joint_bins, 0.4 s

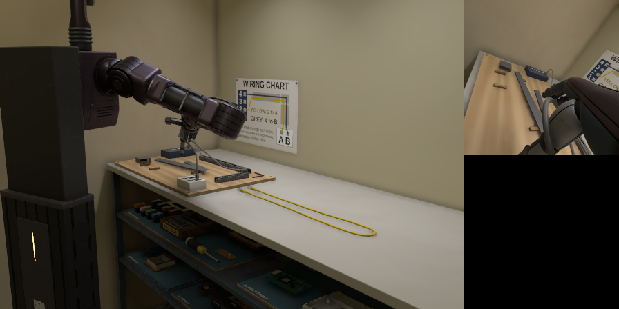R joints 25 67 -47 137 40 -40 40, 393 -109 991, 14 33 -93, 80 51 30, 81, tips 12 -10 103, 17 89 104, 4 90 105, -11 90 102, -23 85 87. Torso joints 737. Base. Camera -934 -1081 1287, 85 49 -20, 50 -87 0

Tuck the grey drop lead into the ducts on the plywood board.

178 133 123 106 207 103 89 253 128 128 128 128 128 128 128 128 128 128 128 128 128 128 128 128 128 128 128
